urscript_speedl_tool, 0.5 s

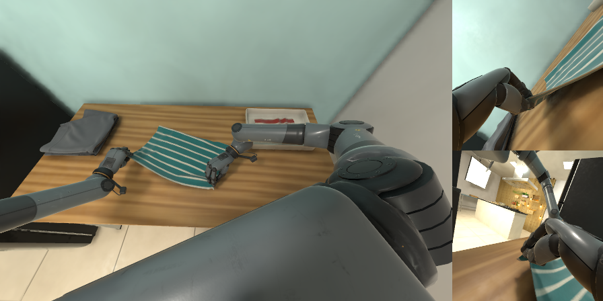R -51 616 224, -28 77 -58, -78 -53 -32, 0, tips 15 44 122, 24 49 124, 6 50 125, -13 47 121. L -457 615 357, -13 78 61, -26 57 -78, 0, tips 17 -39 124, 24 -53 126, 6 -53 127, -13 -48 121. Base. Head -22 58. Camera 1489, 0 85 53, 100 0 0

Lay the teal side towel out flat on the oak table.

speedl(in_tool([0.022, 0.020, 0.036, 0.00, 0.00, 0.00]), a=5) # right
rq_move(255) # right
set_thumb([0.000, 0.000, 0.000]) # right
set_index([0.000, 0.000, 0.000]) # right
set_middle([0.000, 0.000, 0.000]) # right
set_ring([0.000, 0.000, 0.000]) # right
speedl(in_tool([-0.007, 0.044, -0.019, 0.00, 0.00, 0.00]), a=5) # left
rq_move(255) # left
set_thumb([0.000, 0.000, 0.000]) # left
set_index([0.000, 0.000, 0.000]) # left
set_middle([0.000, 0.000, 0.000]) # left
set_ring([0.000, 0.000, 0.000]) # left
set_base([0.000, 0.000, 0.000])
set_head([0.00, 0.00])
